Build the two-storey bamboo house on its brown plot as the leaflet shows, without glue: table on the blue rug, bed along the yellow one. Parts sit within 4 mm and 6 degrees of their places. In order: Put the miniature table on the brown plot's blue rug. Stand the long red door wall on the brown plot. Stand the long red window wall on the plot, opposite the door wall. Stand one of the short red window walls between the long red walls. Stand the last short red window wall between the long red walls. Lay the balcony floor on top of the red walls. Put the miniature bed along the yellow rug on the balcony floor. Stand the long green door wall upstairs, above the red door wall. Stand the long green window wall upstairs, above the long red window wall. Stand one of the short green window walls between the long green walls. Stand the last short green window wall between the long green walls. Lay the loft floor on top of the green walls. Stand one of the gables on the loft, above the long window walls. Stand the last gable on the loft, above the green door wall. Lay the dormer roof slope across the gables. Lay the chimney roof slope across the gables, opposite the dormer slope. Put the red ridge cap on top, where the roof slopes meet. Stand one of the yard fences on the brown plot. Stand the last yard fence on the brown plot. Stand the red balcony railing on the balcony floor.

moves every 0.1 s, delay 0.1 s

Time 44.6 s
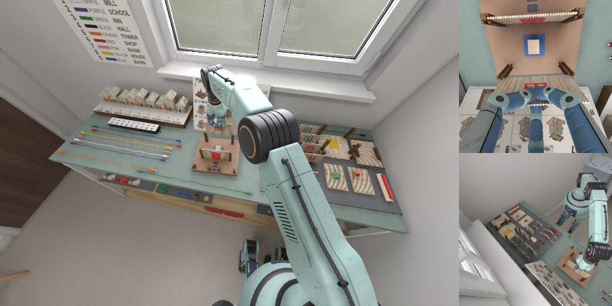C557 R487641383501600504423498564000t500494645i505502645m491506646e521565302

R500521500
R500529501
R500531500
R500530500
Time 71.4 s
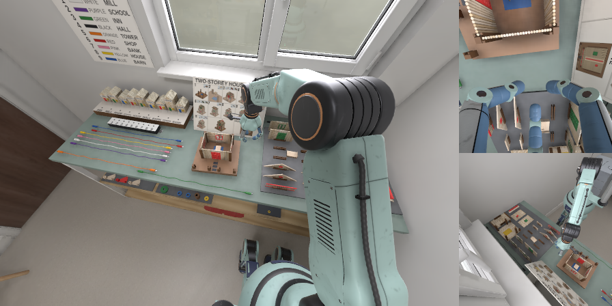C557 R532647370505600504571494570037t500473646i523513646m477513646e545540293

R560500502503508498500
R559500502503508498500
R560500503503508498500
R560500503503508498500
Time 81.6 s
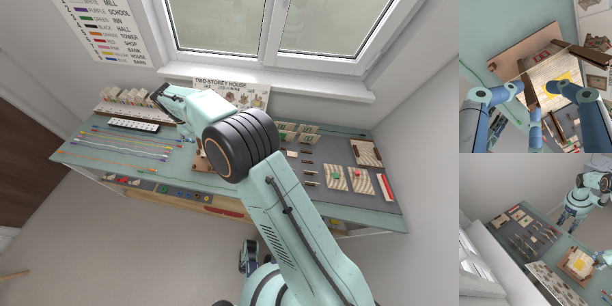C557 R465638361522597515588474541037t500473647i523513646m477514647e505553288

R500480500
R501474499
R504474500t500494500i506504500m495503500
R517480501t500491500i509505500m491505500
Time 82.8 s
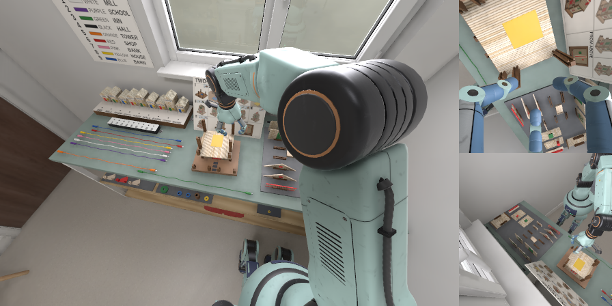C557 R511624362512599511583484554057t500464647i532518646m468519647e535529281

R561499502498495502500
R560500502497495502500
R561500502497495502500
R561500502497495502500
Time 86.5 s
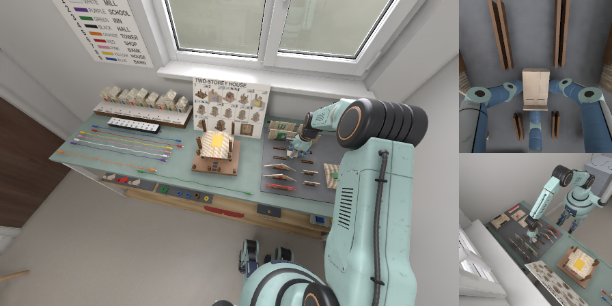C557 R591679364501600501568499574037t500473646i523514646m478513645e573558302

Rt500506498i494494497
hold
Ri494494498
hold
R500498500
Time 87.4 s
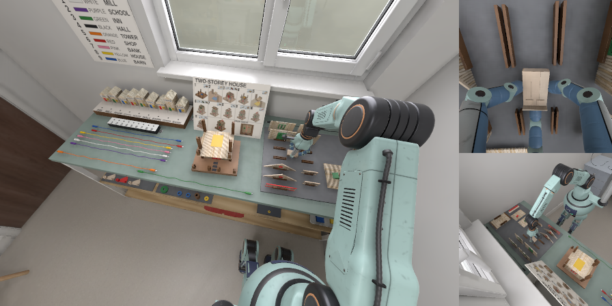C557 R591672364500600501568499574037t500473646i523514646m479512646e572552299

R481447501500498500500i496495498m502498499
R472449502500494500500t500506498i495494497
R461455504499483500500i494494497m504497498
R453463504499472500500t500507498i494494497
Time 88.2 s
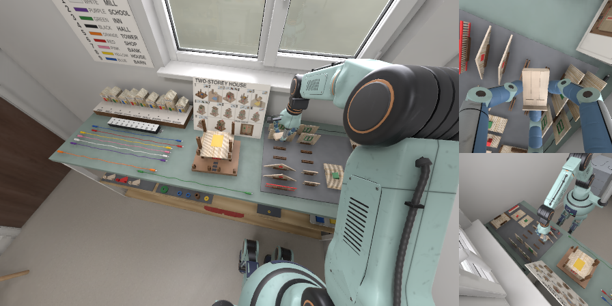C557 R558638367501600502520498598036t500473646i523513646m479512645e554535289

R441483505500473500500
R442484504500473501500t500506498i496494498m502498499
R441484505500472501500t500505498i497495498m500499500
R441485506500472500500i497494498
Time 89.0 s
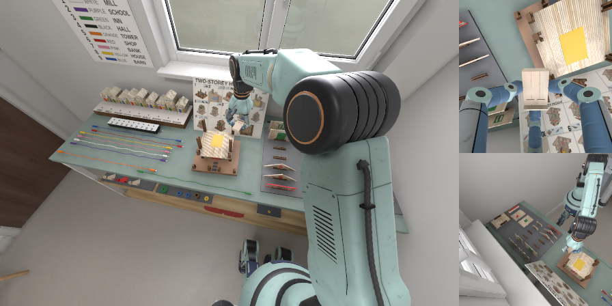C557 R506625371501600502439499579037t500473646i524513646m478512645e532541292

R456518504500476500500t500506498i493493497m503498499
R466528503500488500500m504498498
R478535502
R487539501i494494497m501499499
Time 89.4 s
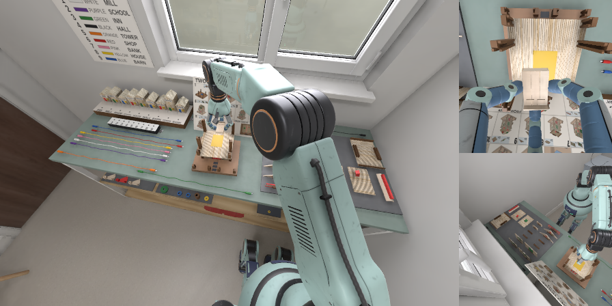C557 R489634373501600501418500557036t500473646i524513646m479511645e523551296

R494535500t500505499i495495498m500501500
R498526500
R500514500m501500500
hold
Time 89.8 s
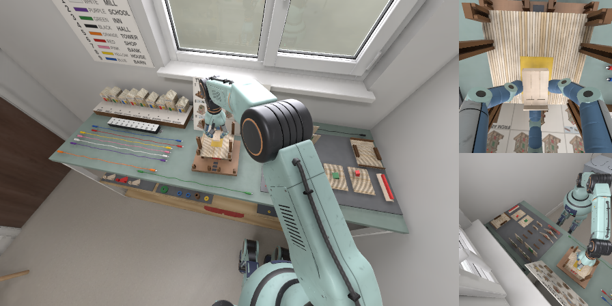C557 R486647373500600501418500558037t500473646i524513646m478512645e521556298

hold
hold
R500507501500501501500
R500513502500503501500t500506498i494494498m502499500
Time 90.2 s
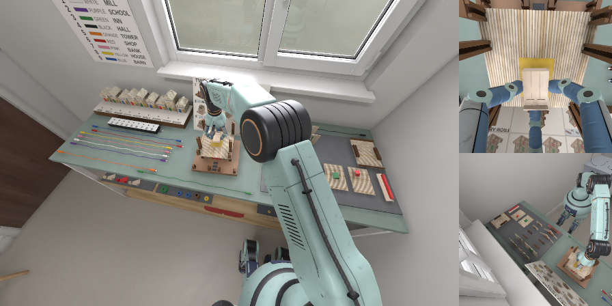C557 R486647373500600502418499558037t500473647i524513646m478512645e522557299

R500514502500503501500
R500510501i493494497
R500506500
hold
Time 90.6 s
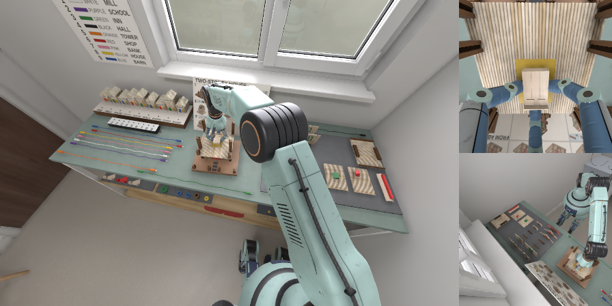C557 R486653374499600501420498560036t500474646i524513646m479512646e521559300

hold
hold
Rt500503499i497497499m501499500
Rt500499500i500500501m501500500
Rt500498500i502501500m498501500
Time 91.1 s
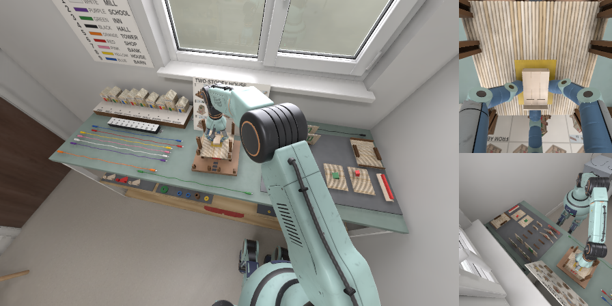C557 R486653374499600501420498560037t500473647i524514647m478512646e521559300

Rt500496500i503502500m496502500
Rt500493500i506503499m493504500
hold
Rt500497500i503501500m496503500
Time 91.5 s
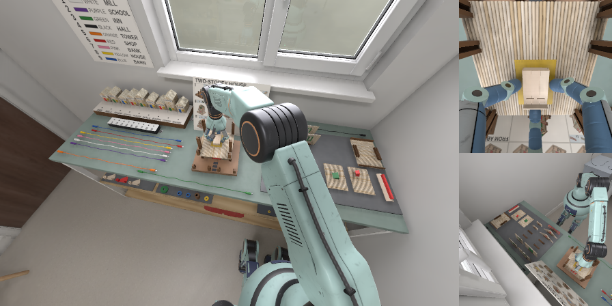C557 R486653374499600501420498560050t500466647i529517646m473515646e521559300

hold
R500495500
R500485500m499501500
R500472500
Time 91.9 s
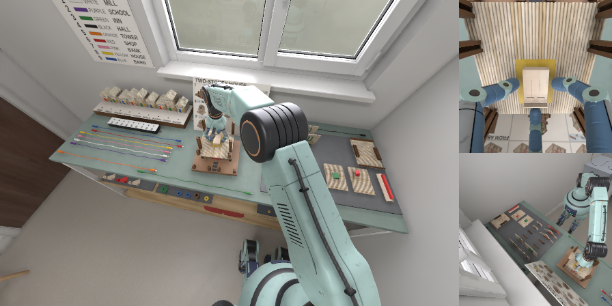C557 R486650374499600502420498560053t500465647i530517647m471517646e522558299

R500462500
R504457501
R510457502
R524465505t500512500i490495500m509494500
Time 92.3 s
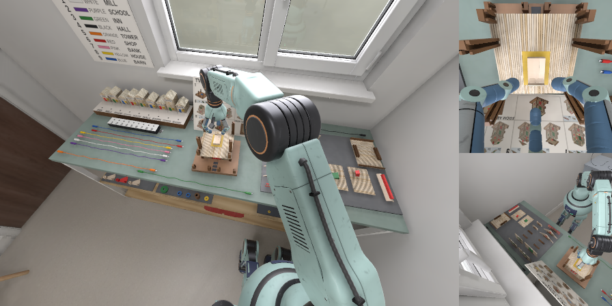C557 R488633374499600502420498560053t500465647i530517647m470517646e524551296

R542476508500501500500
R554487510t500512500i489494500m510494500
R559494511t500505500i495497500m504498500
R560500512499501499500t500503500i495497500m504498500
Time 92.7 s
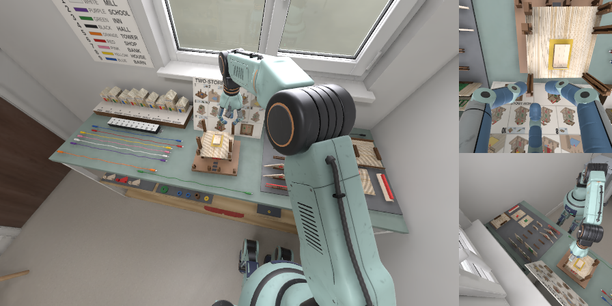C557 R509625378499600502421498561028t500479647i519511647m480511646e535545295

R559503512t500502499i498499499m502499499
R559505512500501499500t500506498i494496497m506497498
R559505512t500502499i498499499m501499499
R559505511500501499500t500503499i495497498m504498499
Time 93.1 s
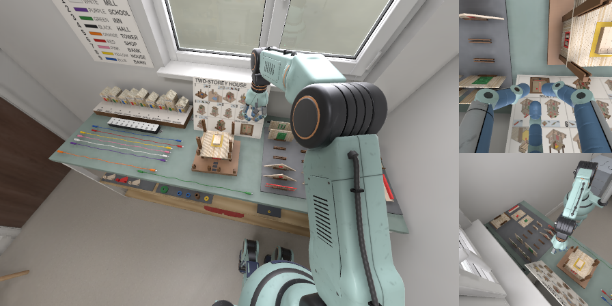C557 R535627383499600501422499562019t500484645i515508645m484509645e546546298

R559506511t500497502i502501502m499500502
R557510511500501499500t500501500i499500500m501500500
R556516511t500498501i503502502m499501501
R550522510500501500500
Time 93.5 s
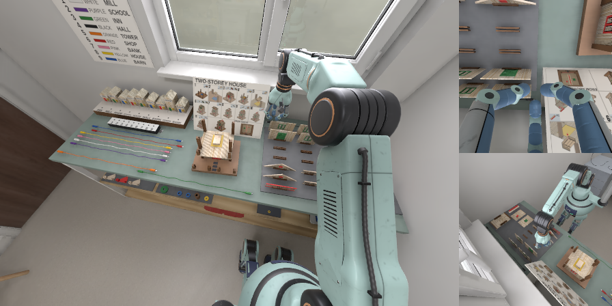C557 R561632387500600501422499563019t500483646i515508646m484509646e557553302

R541526508i502501501
R530531506500501499500
R520536504
R512536503
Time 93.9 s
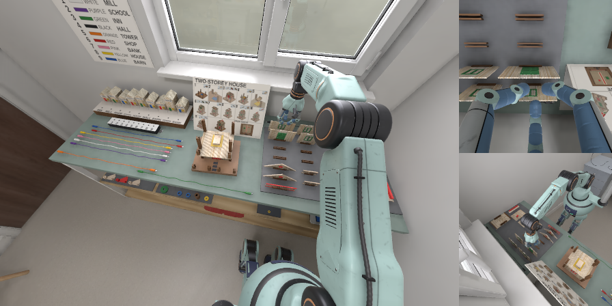C557 R575645390500600500423500564021t500481647i516509647m484509646e564563306

R506530501
R502519500
R500508500
R500502500
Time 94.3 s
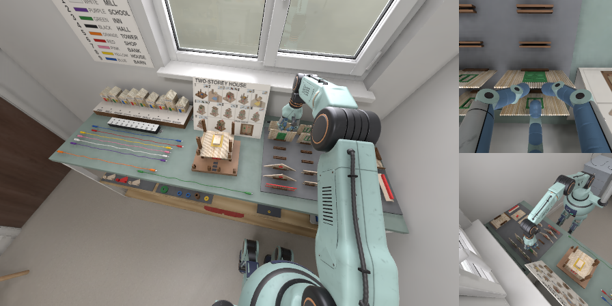C557 R576654390500600500423500564021t500481647i516509647m484509646e565567308

hold
hold
R500506500
R501513500
R501518499
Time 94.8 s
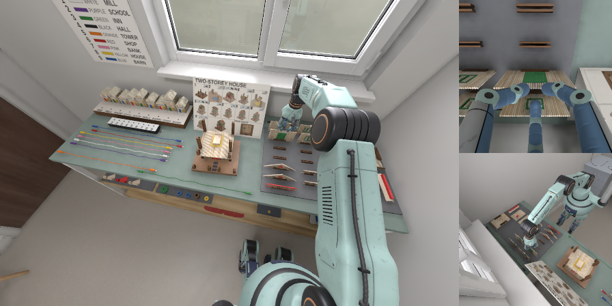C557 R576656390500600500423500564021t500481647i516509647m484509646e565569308

R500520499
R500519500501500500500
R500514500
R500508500
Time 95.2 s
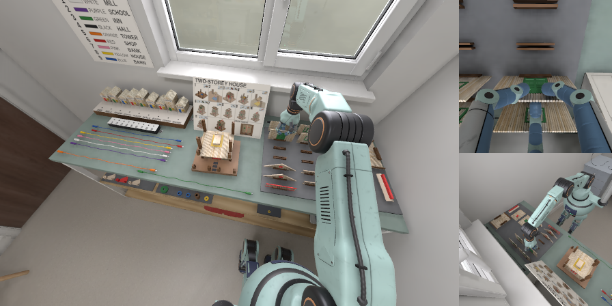C557 R577664390500600501423500564021t500481647i516509647m484509646e565572309

hold
R500500500
Rt500505500i495497500m504498500
hold
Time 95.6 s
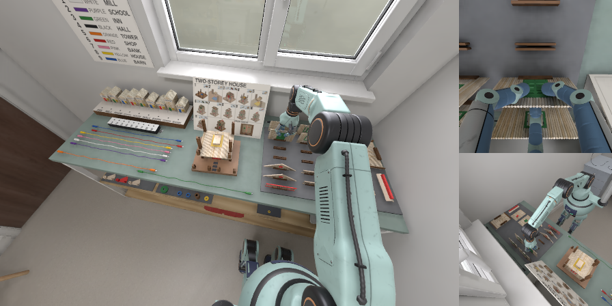C557 R577665390500600501423499564020t500483647i516509647m484509646e565572309

Rt500505500i495497500m504498500
Rt500505500i495497500m504498500
Rt500505500i495497500m504498500
Rt500505500i495497500m504497500
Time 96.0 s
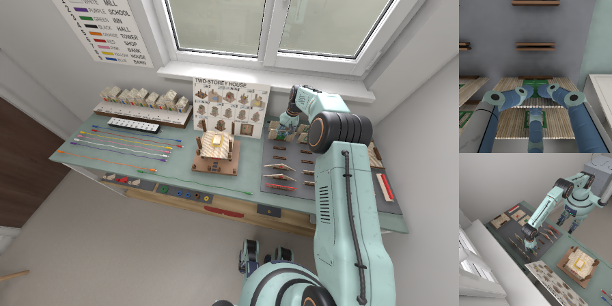C557 R577665390500600501423499564007t500489647i509505647m489507647e565572309

Rt500505500i494497499m499500500
Ri498499499m501499499
Rt500508495i489494492m512493493
Rt500515489i479488484m523487485
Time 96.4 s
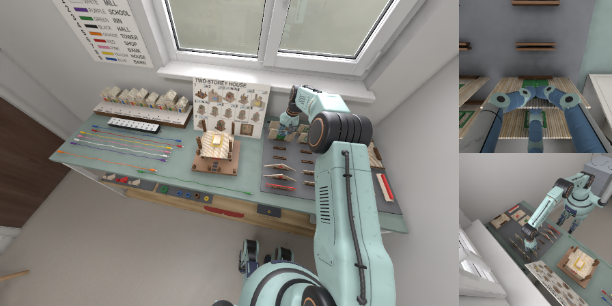C557 R577665390500600501423499564002t500493647i506504647m489507647e565572309

Rt500521485i473485477m528483478
Rm527484479
Rt500519487i475486479
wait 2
R500490500
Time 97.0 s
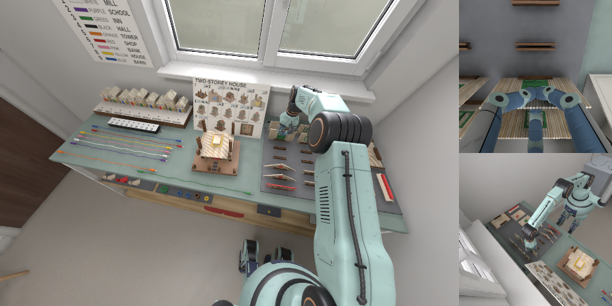C557 R577665390500600501423499564000t500494645i505503645m491505646e565572309

R498478500
R489467496
R478460492
R464459486
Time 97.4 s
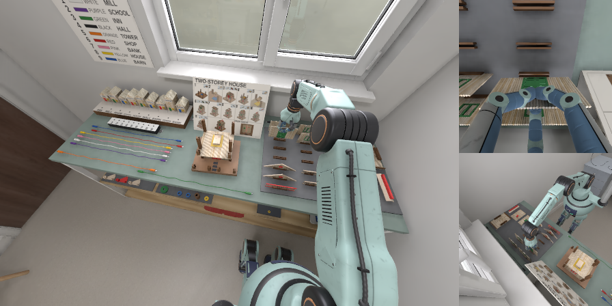C557 R573654389500600502423499564000t500494645i505502645m491505646e562562306

R454464482500499500500
R448470480
R445473479500499500500
R444476479
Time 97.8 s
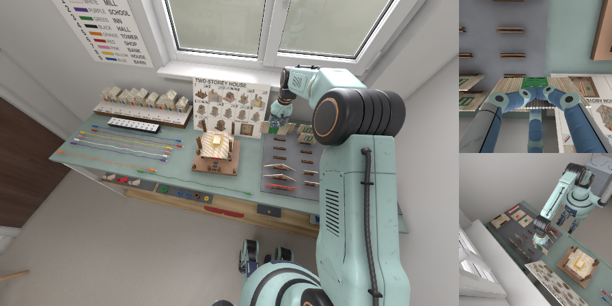C557 R553640382501600502422499563000t500494645i505502645m491505646e552545297

R444477479500499501500
R444477479
R444477479
R445478479499499500500
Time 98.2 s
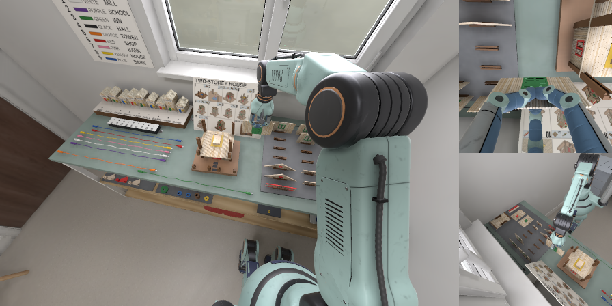C557 R529629373500600503422498562000t500494645i505502645m491505646e542536290

R444477479
R443478478500499501500
R444478479500499501500
R447481479
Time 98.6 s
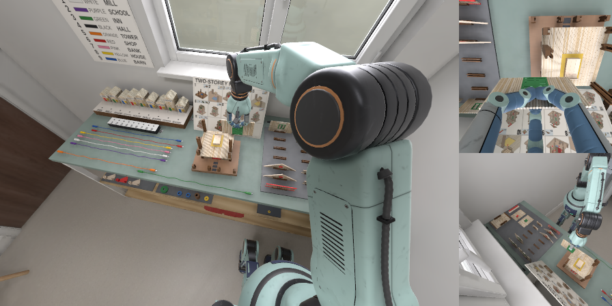C557 R504620363500600504421498561000t500494645i505502645m491505646e533532283

R452485482500499501500
R463492487
R476499491
R488502495
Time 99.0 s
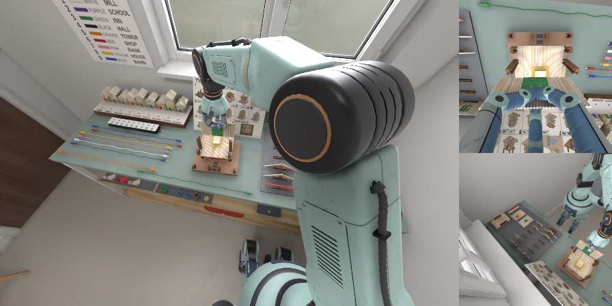C557 R486614357500600504420498560000t500494645i505502645m491505646e527531281

hold
hold
hold
R500504501
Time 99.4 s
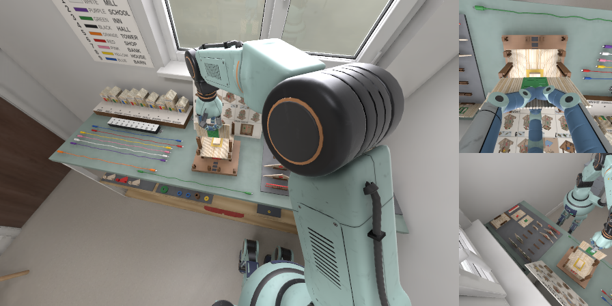C557 R484615356499600503420497561000t500494645i505502645m491505646e526531281

R501508501500501500500
R501509501
R500508501
R500507500501500500500
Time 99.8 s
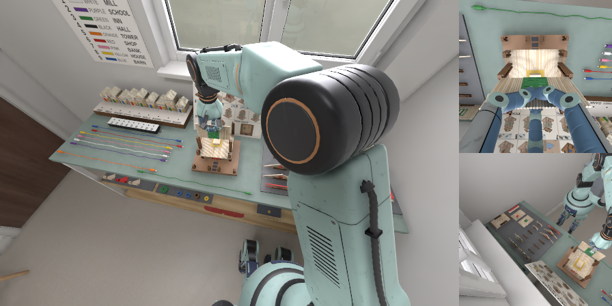C557 R484618356499600503421497561000t500494645i505502645m491505646e526532282

R500506500
R500503500
hold
hold
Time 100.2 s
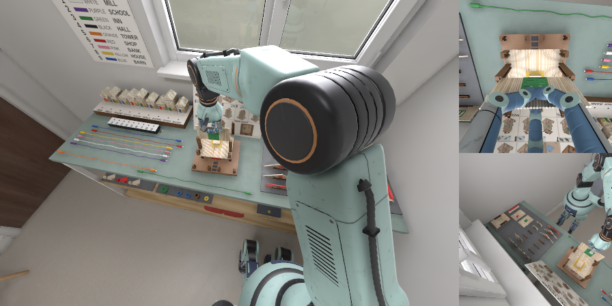C557 R484620356499600504421497561000t500494645i505502645m491505646e526532282

R500510500
R500520500
R500528500
R500531500
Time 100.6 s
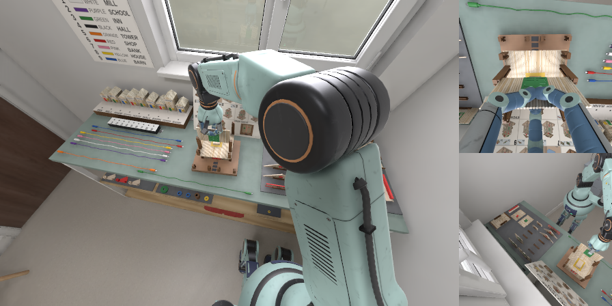C557 R484626356499600504421497561000t500494645i505502645m491505646e525534283

R501529500
R501524500
R500518499
R500511500
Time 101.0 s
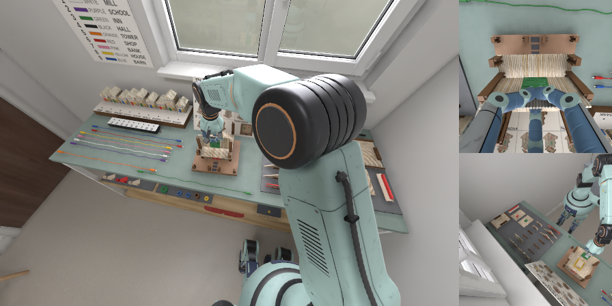C557 R484638356499600504421497561000t500494645i505502645m491505646e524538286

R500505500
hold
R500500500
hold
Rt500515491i480489485m521488486
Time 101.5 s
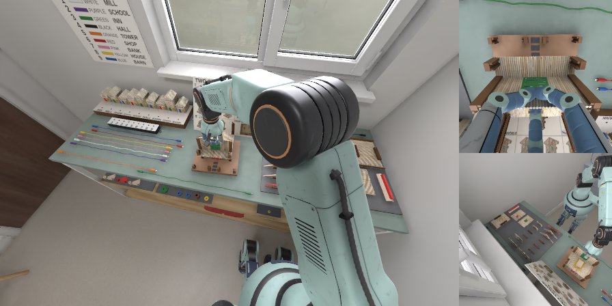C557 R484640356499600504421497561000t500494645i505503645m491506646e524538287

Rt500505497i493496496m508496496
Rt500499500i501500500m499500500
Rt500497500i503502500m498501500
Rt500496500i504503500m496502500
Rt500491500i508505500m493504499
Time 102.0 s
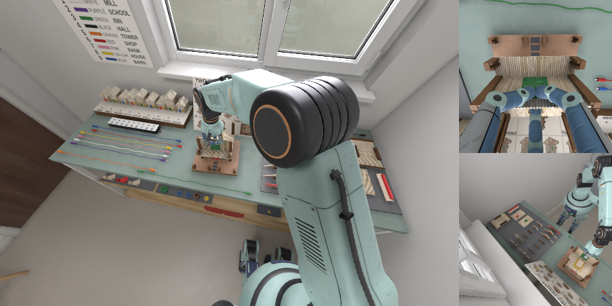C557 R484639356499600504421497561007t500490646i508504646m488507647e524538287

Rt500491501i508505501m493504500
Rm497502501
hold
Ri501501500m501499500
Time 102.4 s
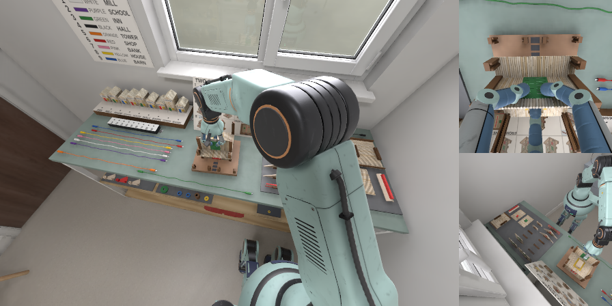C557 R484640356499600504421497561022t500481647i516509647m482510647e524538287

R500499500
R500490500
R500480500m501500500
R501476500
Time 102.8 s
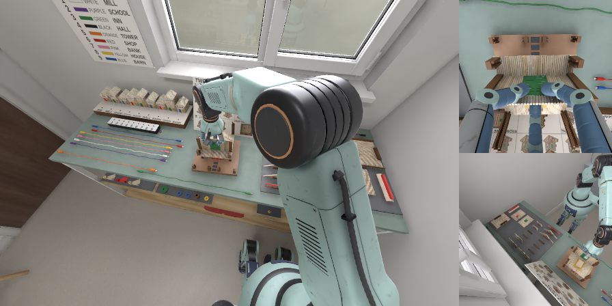C557 R484635356499600504421497561022t500481647i516509647m483510647e524537285

R504477503
R516484509
R530491516501500499500
R542495522502501499500
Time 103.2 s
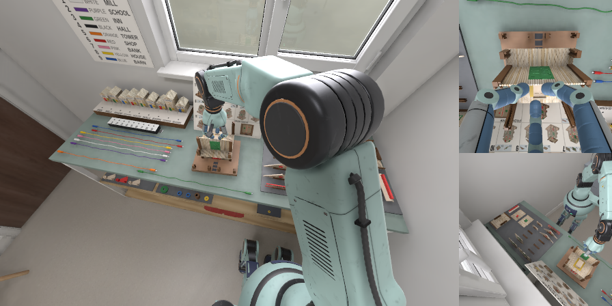C557 R491628360500600505421497561022t500481647i516509647m484510647e528534285

R550497526503501499500
R553499528504501499500
R552500528504501499500
R552500528503500499500
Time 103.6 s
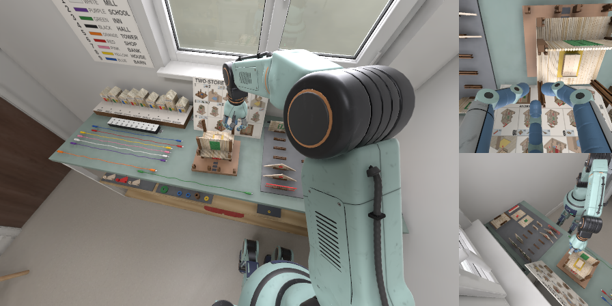C557 R513627371501600510422495562022t500481647i516509647m484510647e537535288

R553500528503500499500
R553500528504501499500
R552500527504501499500
R553501528503501499500
